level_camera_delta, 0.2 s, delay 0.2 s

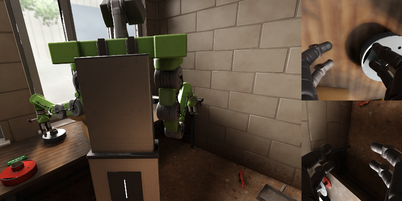R 336 440 1155, 46 77 44, -42 63 -65, 67, tips 18 -42 147, 18 41 146, -18 41 146, -18 -42 146. L -804 532 1056, 0 100 0, -71 0 70, 67, tips 18 42 147, 18 -42 146, -18 -42 147, -18 41 146. Base. Camera 654, -2 29 96, 100 5 0

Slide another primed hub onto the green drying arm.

R501500500500500500499t500500500i500500500m500500500r500500500 L500500500500500500500t500500500i500500500r500500500 B498512488
